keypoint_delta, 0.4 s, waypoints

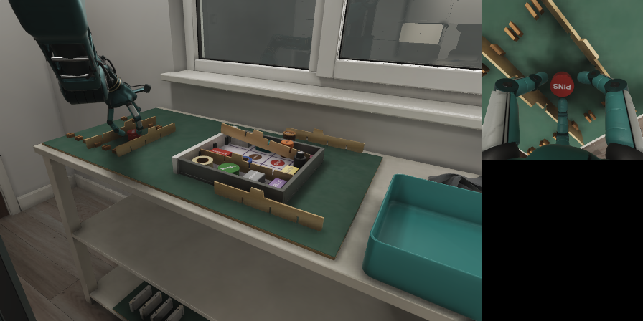R -370 359 990, 19 98 6, -19 10 -98, 56, tips 0 -36 152, 32 18 152, -32 18 152. Base. Camera 407, 0 43 90, 100 -1 0

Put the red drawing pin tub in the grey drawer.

R500512500501500506499501497t500500500i500500500m500500500 B500500500
